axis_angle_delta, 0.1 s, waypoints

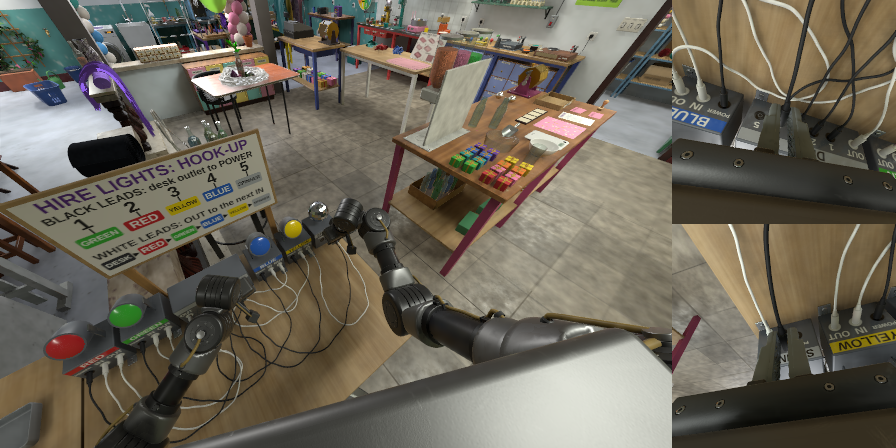R 618 -118 111, 32 12 -94, -37 93 0, 10. L 465 214 95, 33 10 -94, -48 87 -8, 10. Base. Camera 127 -16 769, 65 -14 -75, -21 -98 0

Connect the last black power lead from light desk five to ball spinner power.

right position: 2.4 2.1 -5.7; rotation: 0.09 -0.01 1.00 2.8; gripper: 0.0
left position: 4.2 -1.1 -4.2; rotation: -0.04 -0.14 -0.99 3.9; gripper: 0.0
base: 0.0 0.0 0.0
